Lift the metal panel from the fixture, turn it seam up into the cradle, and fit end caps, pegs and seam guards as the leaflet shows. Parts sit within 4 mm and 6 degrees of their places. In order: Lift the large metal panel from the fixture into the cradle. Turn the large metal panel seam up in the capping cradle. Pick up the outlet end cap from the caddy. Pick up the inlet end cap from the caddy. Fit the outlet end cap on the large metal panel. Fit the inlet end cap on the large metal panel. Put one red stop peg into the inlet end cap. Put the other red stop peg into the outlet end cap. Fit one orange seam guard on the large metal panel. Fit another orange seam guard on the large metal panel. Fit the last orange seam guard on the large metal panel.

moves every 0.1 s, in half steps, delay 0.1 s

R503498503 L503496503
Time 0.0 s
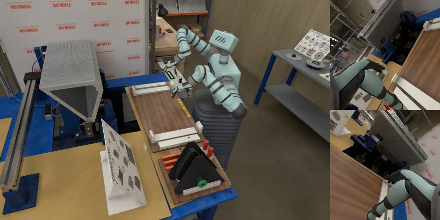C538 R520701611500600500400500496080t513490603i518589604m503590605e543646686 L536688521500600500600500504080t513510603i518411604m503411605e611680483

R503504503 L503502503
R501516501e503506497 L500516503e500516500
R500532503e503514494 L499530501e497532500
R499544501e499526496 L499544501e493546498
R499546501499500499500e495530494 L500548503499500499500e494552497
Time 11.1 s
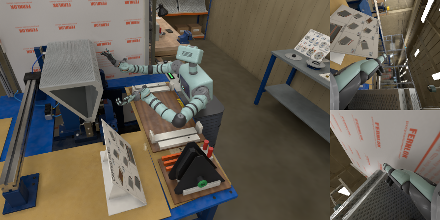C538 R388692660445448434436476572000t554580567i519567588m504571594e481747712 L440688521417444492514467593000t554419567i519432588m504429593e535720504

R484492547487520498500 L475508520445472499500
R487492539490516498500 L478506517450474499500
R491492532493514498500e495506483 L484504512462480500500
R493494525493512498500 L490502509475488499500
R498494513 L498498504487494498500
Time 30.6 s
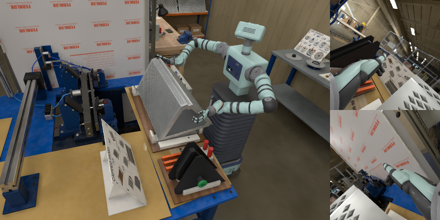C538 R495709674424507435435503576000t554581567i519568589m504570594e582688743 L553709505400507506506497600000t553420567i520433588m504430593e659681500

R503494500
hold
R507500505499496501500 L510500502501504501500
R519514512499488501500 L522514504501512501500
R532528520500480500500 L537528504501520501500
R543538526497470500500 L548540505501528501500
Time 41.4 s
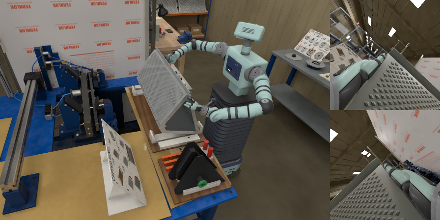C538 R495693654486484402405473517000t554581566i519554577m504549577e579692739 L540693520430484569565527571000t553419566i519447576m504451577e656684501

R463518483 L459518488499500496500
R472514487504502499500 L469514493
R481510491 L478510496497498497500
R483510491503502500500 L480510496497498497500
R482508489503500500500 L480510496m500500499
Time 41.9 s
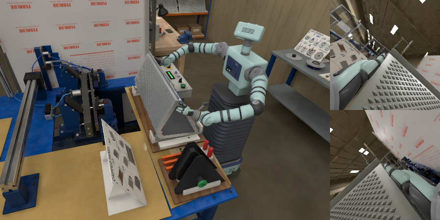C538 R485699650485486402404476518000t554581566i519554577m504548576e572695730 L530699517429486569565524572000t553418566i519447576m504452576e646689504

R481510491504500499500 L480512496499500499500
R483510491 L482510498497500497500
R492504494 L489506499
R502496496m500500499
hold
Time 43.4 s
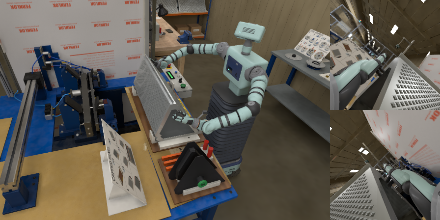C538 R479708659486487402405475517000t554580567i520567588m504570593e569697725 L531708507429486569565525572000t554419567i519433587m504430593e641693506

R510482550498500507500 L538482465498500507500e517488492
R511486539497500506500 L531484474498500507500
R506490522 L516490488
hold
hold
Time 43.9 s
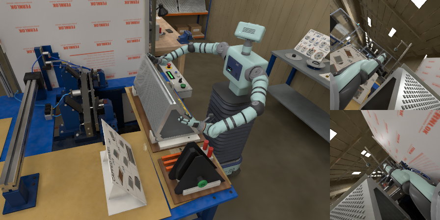C538 R481705669486485402406471518000t554580567i520567588m504571593e572695730 L538705500430485570564529571000t554419567i520432588m504430593e646691504

hold
R503496500
hold
hold
hold
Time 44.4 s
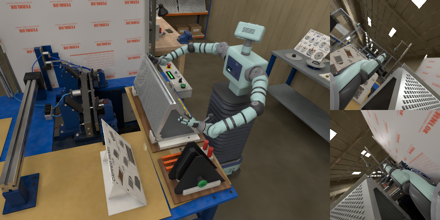C538 R480705669486485402406471518000t554580567i520567588m504571593e572695730 L537705499430484570564529571000t554419567i520432588m504430593e646691504

hold
R501494513489498494500 L507486496511502503500
R500492527475496485500 L515474492525504507500
R500488541463494477500 L522462488539506510500
R500486554452492471500 L526452484549508515500
R500484559445490466500 L529448481555510515500
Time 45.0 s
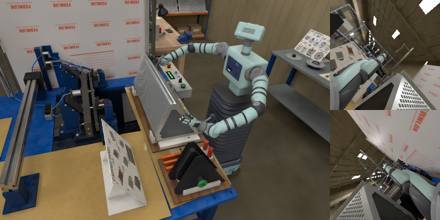C538 R480703674487470406403485519000t554580567i520567588m504571593e573696731 L540700497433469567565519574000t554419567i520432588m504430593e648691503

R499484558441490465500 L529444481559510517500
R500486554439490463500 L529444481560510518500
R502492547439490463500 L529444481560510518500
R505496538441492465500 L528446483562512517500
R509500530441492465500 L529450484562512517500e520494495
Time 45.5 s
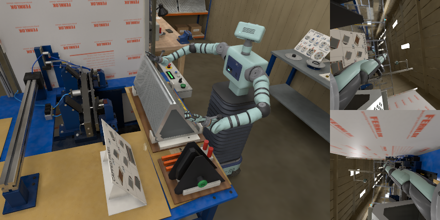C538 R479699690477429433404526505000t554580567i520567588m504571593e577699736 L548684491446428544572488569000t554419567i520432588m504430593e655691502

R510502523439492463500 L528458483562510517500e517492495
R511506517439494463500e516500518 L525464486562510517500
R512510510441494462500e513500515 L522472485562510517500
R514508506442494463500 L522476485562510517500
R517506504441496465500 L520484487562512517500
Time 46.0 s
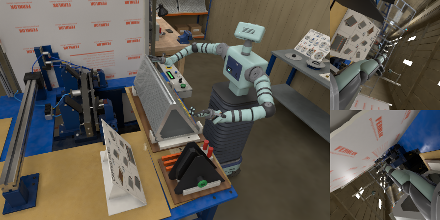C538 R480701698451416478419553475000t554580567i520567588m504571593e583699741 L555673485462408497582465546000t554419567i520432588m504430593e661689500

R518502502439498466500 L518490487560512515500
R521496502438498467500 L516496485562510514500
R524490502438500467500 L515504487562510514500
R524484502438502467500e511480515 L513510488562512514500
R524478502436504469500e506474513 L513514488563512516500
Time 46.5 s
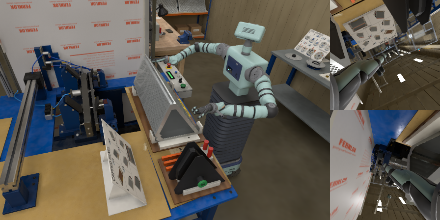C538 R484702700426437522438552441000t554580567i520567588m504571593e588699746 L559672479472420448590459513000t554419567i520432588m504430593e665691500

R525472504436506469500e505470512 L512514486563510516500
R528470504438508470500 L510514488562510514500
R529466506438510470500 L509510489562508514500e507490499
R529464506436510469500 L508506490562506514500e509486498
R530462503436510469500 L506502492562506514500
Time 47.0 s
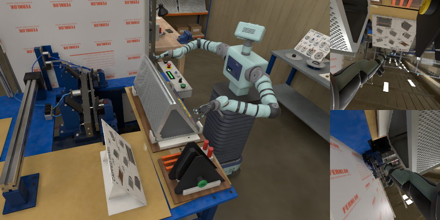C538 R491697702416484552446525420000t554580567i520567588m504571593e591691750 L562678474473459413595474483000t554419567i520432588m504430593e668690500

R530464500436510469500 L505498493563504513500
R533462492436512469500 L503494494564502514500
R536464480438512467500 L502490496564500514500
R537466463439510466500 L500486497563500513500
R539466448441510465500 L500484497563498510500
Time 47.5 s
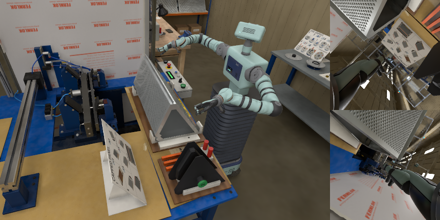C538 R500689700426542552440492421000t554580567i520567588m504571593e592681752 L562680472473513405596502473000t554419567i520432588m504430593e668686499

R546470428439510463500 L500482500563496510500
R549472412441510462500 L500482506563496510500
R550476397446510462500 L499482511565496509500
R550478389453508464500 L502482514565496506500
R548480386458506466500 L505486523565496506500
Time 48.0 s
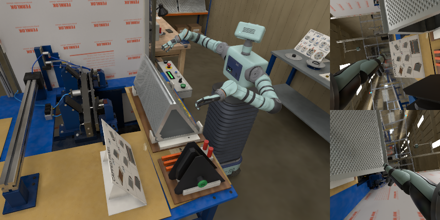C538 R513683677452585523426475437000t554580567i520567588m504571593e581678743 L562678474472563428596525485000t554419567i520432588m504430593e665681499

R548482386460504468500 L507488529565496506500
R548484386460504468500 L511488536565496503500
R548486386459506470500 L514492544565496500500
R548486386459506470500 L515494552564494499500
R547486389460506468500e462506426 L516498559564496499500
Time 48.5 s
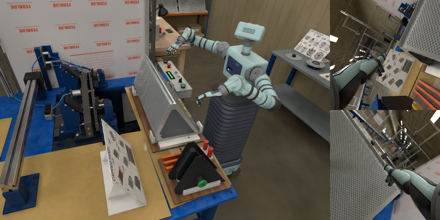C538 R526680644481598489415478451000t554580567i520567588m504571593e567675726 L563677484472593477595531508000t554419567i520432588m504430593e663677500

R546486387459506467500 L518502565565496497500
R546488387458506468500 L521504570565496494500
R546488387459506470500 L522504575564498496500
R546488390459506470500e481528420 L521506573562498497500
R543490399462504473500e486534423 L520508569558498496500
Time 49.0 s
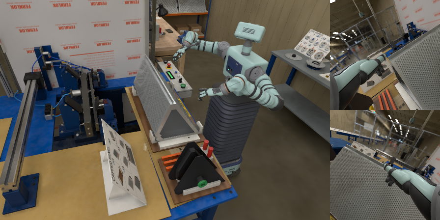C538 R540676610509588454408490463000t554580567i520567588m504571593e558677705 L568678504474591534595517527000t554419567i520432588m504430593e667676499

R538492411466504477500e493534433 L518506562550500495500
R528494433473504482500 L515504549540500496500
R519496456479504486500 L510502534527500497500
R511496479 L505502520513500499500
R504496499496500498500 L502498509
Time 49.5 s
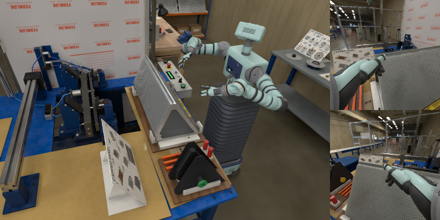C538 R549674587523569432405500468000t554580567i520567588m504571593e556683689 L572679519477570568595500532000t554419567i520432588m504430593e673678499

hold
L503498503500500500500
hold
L503496503
hold
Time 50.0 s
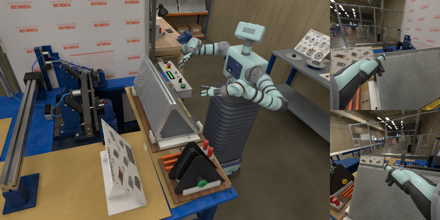C538 R550674586523568431405500468000t554580567i520567588m504571593e556684688 L572679519476568569595500532000t554419567i520432588m504430593e673678499

hold
R501498504
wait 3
Lt506508505i500498505m500499501
Lt510530519i499491513m500495505
Lt497556532i498484515m499488509
Lt467573532i498483510m499484510
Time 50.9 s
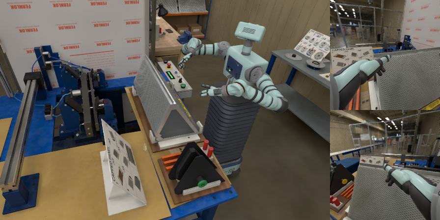C538 R550674586523568431405500468000t554580567i520567588m504571593e556684688 L572679519476568569595500532000t562436579i519425598m504426597e673678499

Lt453563518m499489506
Lt460539505m500494502
Lt479520498m500497501
Lt492508498i500499500
hold
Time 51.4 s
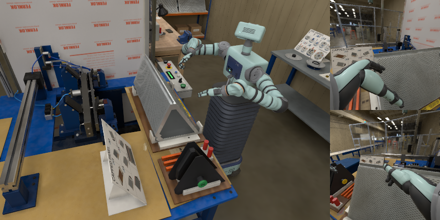C538 R550674586523568431405500468000t554580567i520567588m504571593e556684688 L572679519476568569595500532080t515509604i517412605m503411605e673678499

Ri500500501
Rt506493505i499502506m500501501 Lt499501500
Rt510471519i499509513m500505505
Rt497444533i498516515m500511509
Rt466427532i499517509m500515510
Rt452436519i499510503
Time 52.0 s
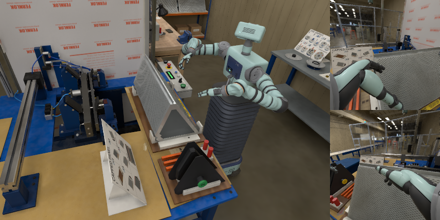C538 R550674586523568431405500468010t563554585i519578601m504577599e556684688 L572679519476568569595500532080t513511603i518411604m503410605e673678499

Rt465463505m500506502
Rt483480497i500501500m500503501
Rt490492497
Rt493496499
hold
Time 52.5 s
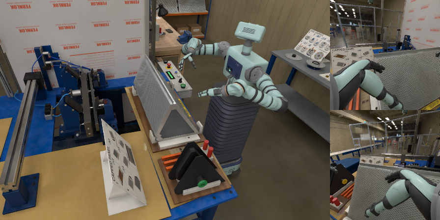C538 R550674586523568431405500468080t517491604i518589604m504589605e556684688 L572679519476568569595500532080t513511603i518411604m503410605e673678499

hold
B501505500
B504513500
B506521500
B509529500
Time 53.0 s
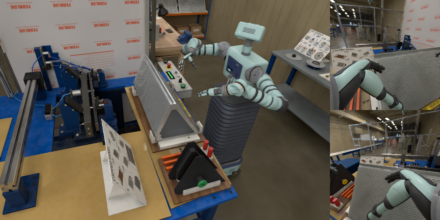C538 R550674585523568430405500468080t512490603i518589604m504590606e556684685 L572678518476569569595500532080t513511603i518411604m503410605e673678496

B511537500
R503498492 B513544500
B515550501
B516555501
B517559500
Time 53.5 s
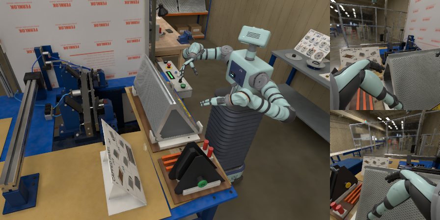C538 R550674562523568430405500468080t512490603i518589604m504590606e557684663 L573679495476568569595500532080t513511603i518411604m503410605e674678474

B518563500
B519565500
B520565500
B520565501
B519564501
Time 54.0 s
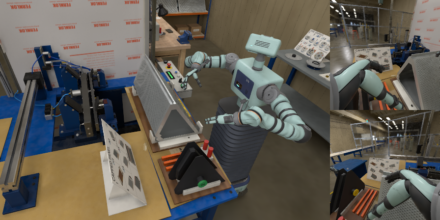C538 R552674525523568431405500468080t512490603i518589604m504590606e558684627 L575679458476568569595500532080t513511603i518411604m503410605e676678438

B518562500
B517559500
B516554500
B514548500
B512542500
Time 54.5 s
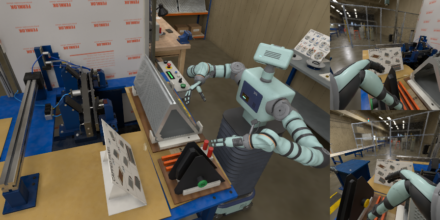C538 R554674489523568431405500468080t512490603i518589604m504590606e560684592 L577679422476568569595500533080t513511603i518411604m503410605e677678403

B510535501
B508527501
B506519500
B504511500
hold
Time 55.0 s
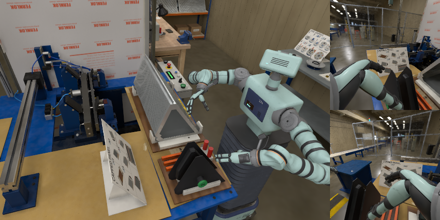C538 R554674471524568431405500468080t512490603i518589604m504590606e561684574 L577679404476568569594500533080t513511603i518411604m503410605e678678385

hold
hold
hold
hold
hold
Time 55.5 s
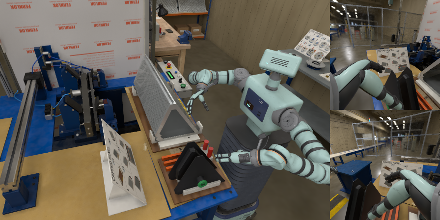C538 R554674471524568431405500468080t512490603i518589604m504590606e560684572 L577679404476568569595500533080t513511603i518411604m503410605e678678383

hold
hold
hold
hold
hold
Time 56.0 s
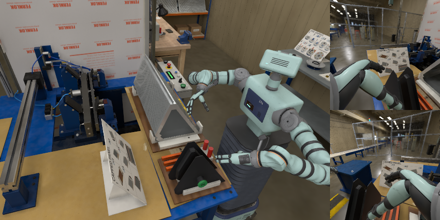C538 R554674470524568431405500468080t512490603i518589604m504590606e560684572 L577679403476568569594500533080t513511603i518411604m503410605e678678383

hold
R496518501t500504501i500492501m500496500 L497516494t500491501i500507501m500505500
R487542501t500509501m500490500 L492538485m500510500
R479566503i500493501m500490500 L487556480t500492501i500507501m500510500
R473582503i500496500m500496500 L483570475t500496500i500505500m500504500
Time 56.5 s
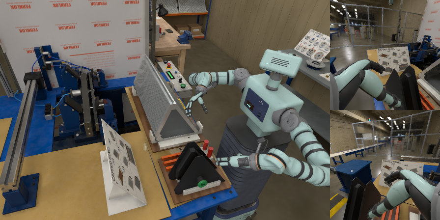C538 R553679470524568431405500468077t513494604i518582605m504585606e561688573 L576683401476568569595500533075t513504604i517417605m503415606e678681383

R472590502t500502501 L481576471t500496501i500502501
R472592502t500512501i500491501m500497500 L481580471t500488501i500507501m500502500
R475592499t500503500i500499500m500499500 L481580477t500497500i500501500m500501500
R478592493t500510500i500494501m500496500 L480582484t500492500i500505500m500503500
R488588481t500495499i500504499m499500500 L479580500t500506499i500497499m500501500
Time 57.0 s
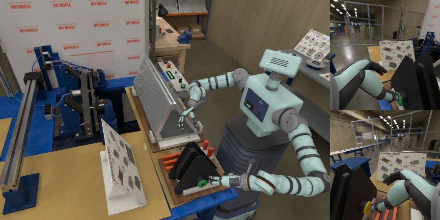C538 R545704470524568431405500467059t513505605i518574606m504579606e565705576 L571706393476568569595500532059t513494605i517424606m503421605e673694385

R497584467 L479578522
R509576454 L480570543
R518562448 L482560554
R518542457 L487542548
R514528471 L491526535500502500500
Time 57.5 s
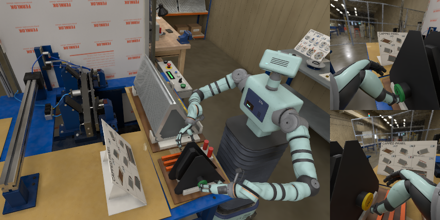C538 R544727459524568431406500467065t512501605i518578605m503579606e571717568 L565727400476568569595500533065t513499604i517421605m503422606e670707389

R506512486 L495512521
R503500497
hold
hold
hold
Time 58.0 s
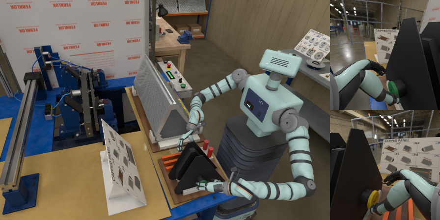C538 R546731454524568431405500468065t512501605i518578605m503579606e573720564 L563731404477568570595500532065t513500604i517421605m503422606e668709390

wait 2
R509512486 L501512516
R516528470 L496526528499500501500
R519532461 L494532532
R519530461500502500500t500503500i500496500m500498500 L494532532t500496500i500503500m500502500
R516524470t500505500i500494500m500495500 L494526529t500494500i500505500m500505500
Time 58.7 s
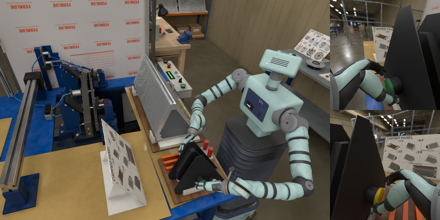C538 R548737448524568431405500468065t512500604i518578605m503579606e576722558 L562736409477568569595500532065t513500604i517421605m503422606e668712391

R511518482i500494500 L495516524t500494500i500505500
R507508493t500505500i500494500m500495500 L498508515t500494500i500505500m500505500
Rt500505500i500494500m500495500 Lt500495500i500505500m500505500
Ri500494500m500495500 Lt500495500i500505500m500505500
Rt500504500i500495500m500495500 Lt500495500i500505500m500505500
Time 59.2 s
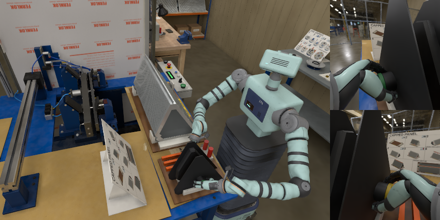C538 R551741443523568431405500468051t513507605i518569605m503572606e578724553 L561741413477568569595500532051t513492604i517428605m504428606e667715393

Rt500504500i500500501m500495500 Lt500496500i500505500m500505500
Rt500504500i500501500m500495500 Lt500496500i500505500m500505500
Rt500504500i500501500m500494500 Lt500501500i500499500m500503500
Rt501500500i500499500m500499500 Lt500489499i500507499m500503499
Rt501512498i500492499m500496498 Lt501476495i500515498m500507498
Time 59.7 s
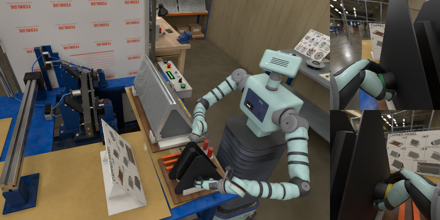C538 R551741443523568431405500468043t513511605i518568605m503566606e578724553 L561741413477568569595500532042t513488604i517433605m504434606e667715393

Rt502524495i499484497m501492497 Lt503467490i500521495m500511496
Rt502532490i499479495m501488496 Lm500511497
Rt502531491 Lt503468490i499522495m500513497
Rt502529492m500487497
Rt501522495i500485497m500489498
hold
Rm501490497
L501496504
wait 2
Rt501526493i499483497m500489497
Rt501529492i499481496m500488497
Rt502532490i499479495m500487496
R501486501497500500500t501524494i499484497m501490497 L503486503503498500500
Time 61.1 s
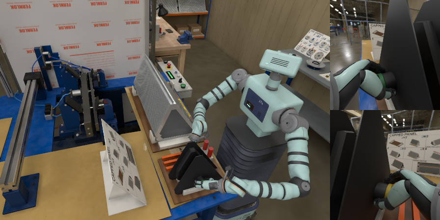C538 R551741443523568431405500468038t513514604i518565605m503565605e578724553 L561741413476568569595500532038t513486605i518434605m503435606e667715393

R500466503492500500500t501526493i499483496m501489497 L503466503508498503500
R500448506487500498500t502529492i499482496m501488497 L501448501511500506500
R501440510486500497500t503532490i499480495m500487496 L504438499513500505500
R499434517487500495500 L509432492513500505500
R499426525487500495500e481480520 L511428482511500503500
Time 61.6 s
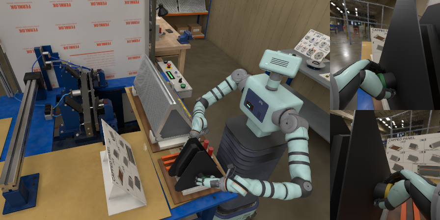C538 R550732443524562426405500469038t512514604i518565605m503565605e577723555 L561732413474562574595500533038t512486605i518435605m503435606e668713391

R496420531489500497500 L512430475511500503500t505467489
R496414531490498498500 L512442475508500503500
R500408527492498497500 L512458475506500503500
R505400523494500497500 L512470475506500503500
R508394520496500498500 L512480478506500503500
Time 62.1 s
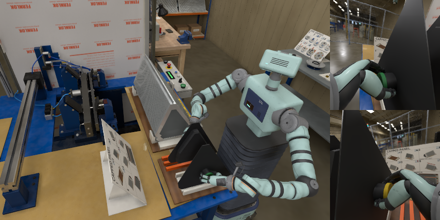C538 R549713449526555421405500468038t511513604i518564605m502564605e572716560 L563717407473555579595500533038t512486605i518435605m503435605e670707389

R509392519494500500500 L514486479504500502500
R509392519494500500500t505533490 L515488481504500502500
R510392520496500498500 L512486481504500502500
R509394522496500498500 L512486481504500502500
R507396526496500498500 L512486481
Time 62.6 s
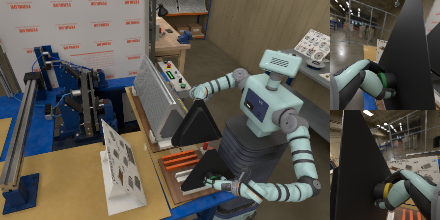C538 R551682454527551418405500469038t511513604i518564605m502564605e565702560 L566713399472551581595500532038t512486605i518435605m503435605e671706388

R505398536496500498500 L514486482503500500500
R501402548494500500500 L512486484504500502500
R494414562t506533489 L511488485
R488430579497498500500 L509490489501500501500
R483446591 L507490493
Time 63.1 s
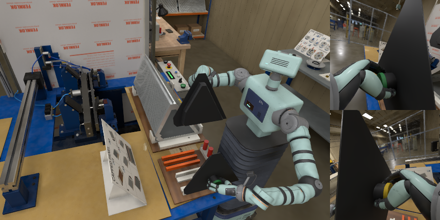C538 R551656465527548417405500469038t511513604i518564605m502564605e561685565 L569711393471548583595500532038t512486605i518435605m503435605e672706388

R477464599499500499500 L506492497
R474480602
R473490604 L503494503503500500500
R473496604
R473498604e518522567
